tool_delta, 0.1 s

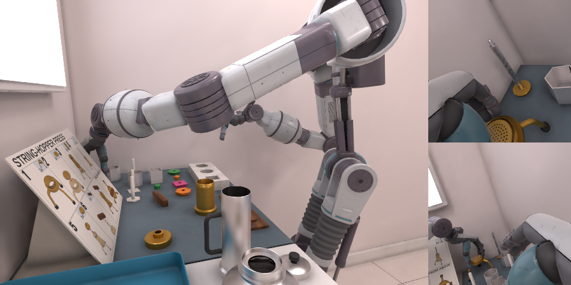R -28 162 1109, -50 52 -69, -87 -30 40, 119, tips 21 -14 152, 30 130 154, 6 130 155. L -463 296 942, 0 100 0, 92 0 -40, 86, tips 21 -4 153, 30 -110 154, 5 -112 154. Base. Camera 1192, 0 19 98, 100 1 0

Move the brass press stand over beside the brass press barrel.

R500500500t500500500i500500500m500500500 L501499503500500500491t500496500i500506500m500505500 B500500500
